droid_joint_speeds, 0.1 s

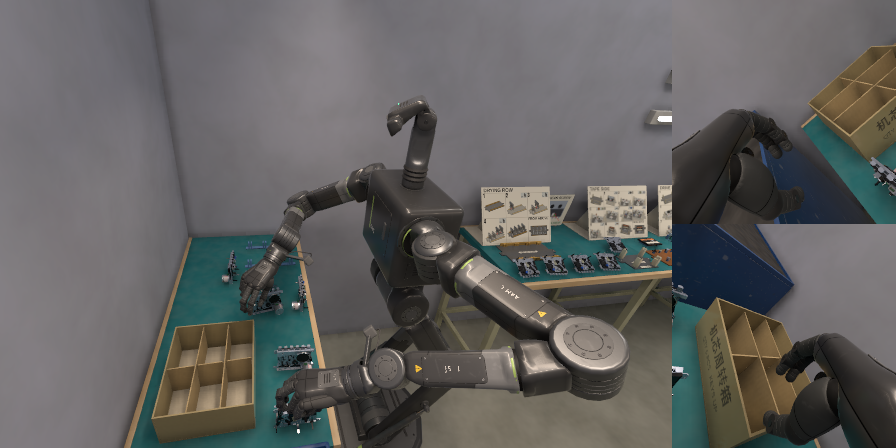R joints 53 32 -73 116 28 -52 33, 430 30 966, 27 18 -95, 58 75 31, 42, tips 15 18 124, 23 76 125, 6 76 125, -10 40 66, -21 39 59. L joints 67 109 -93 134 26 -17 58, 340 381 1016, 33 -7 -94, -92 20 -34, 42, tips 14 -19 124, 24 -75 125, 6 -75 125, -10 -40 66, -22 -40 59. Torso joints 373. Base. Camera 402 788 1686, -22 -84 -50, -98 21 8

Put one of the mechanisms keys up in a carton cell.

[0.20, -0.48, -0.31, -0.36, 0.36, 0.23, -0.30, 0.56, 0.000, 0.000, 0.000, 0.000, 0.000, 0.000, 0.000, 0.000, 0.000, 0.000, 0.000, 0.000, 0.000, 0.000, 0.000, 0.01, -0.01, -0.02, 0.00, -0.02, -0.01, 0.01, 0.57, 0.000, 0.000, 0.000, 0.000, 0.000, 0.000, 0.000, 0.000, 0.000, 0.000, 0.000, 0.000, 0.000, 0.000, 0.000, 0.002, 0.000, 0.000, 0.00]
